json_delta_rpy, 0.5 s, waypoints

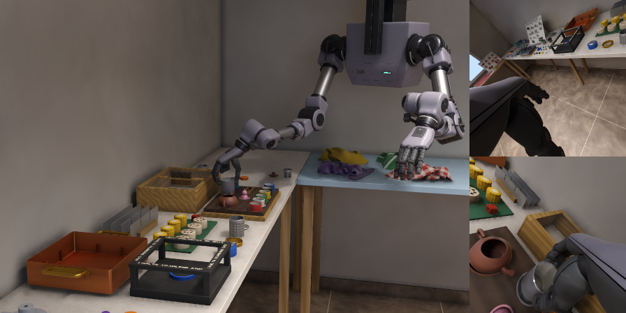R 630 -301 94, 0 0 -100, 77 -64 0, 49, tips 15 14 124, 23 78 125, 5 77 125, -12 43 56, -28 40 51. L 592 425 246, 0 0 -100, -100 0 0, 96, tips 15 12 123, 26 -105 124, 5 -106 125, -16 -106 122, -40 -102 103. Base. Camera 2138 1174 628, -71 -67 -20, -69 72 0

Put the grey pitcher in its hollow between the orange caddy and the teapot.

{"right": {"position": {"x": 0.0, "y": -0.9, "z": -23.9}, "rotation": {"roll": 0.1, "pitch": -0.2, "yaw": -0.1}, "grip": 0.36, "thumb": {"thumb_x": 1.2, "thumb_y": 12.1, "thumb_z": -1.2}, "index": {"index_x": -0.9, "index_y": -7.7, "index_z": -0.9}, "middle": {"middle_x": 0.0, "middle_y": -5.4, "middle_z": -1.0}, "ring": {"ring_x": 0.1, "ring_y": 0.1, "ring_z": 0.0}, "little": {"little_x": 0.2, "little_y": 0.1, "little_z": 0.0}}, "left": {"position": {"x": 0.1, "y": -0.1, "z": -0.1}}, "base": {"forward": 0.2, "left": 0.2, "turn_left": 0.0}}
